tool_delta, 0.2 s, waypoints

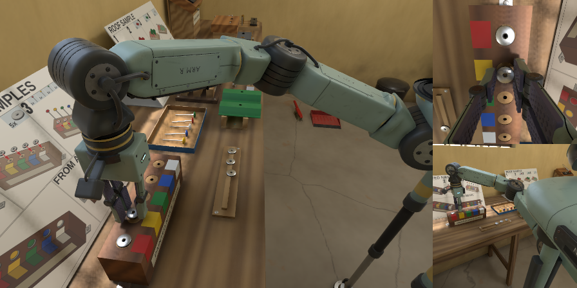R -144 371 286, 1 100 0, -99 1 13, 22. Base. Camera 479, 1 62 78, 100 -1 0

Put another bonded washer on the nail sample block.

R500500503500500500497 B500500500
